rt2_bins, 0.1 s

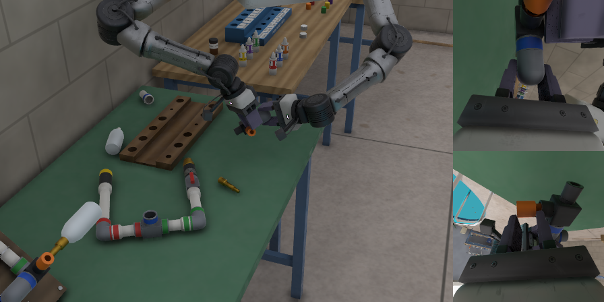R 398 -233 941, 15 43 -89, -95 -20 -25, 26. L 347 -173 928, -70 -64 -31, -20 -24 95, 35. Base. Camera 1725 -681 1730, -81 23 -53, 28 96 -3

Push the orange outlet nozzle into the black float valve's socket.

0 127 128 128 128 128 128 254 128 128 128 128 128 128 255 128 128 128
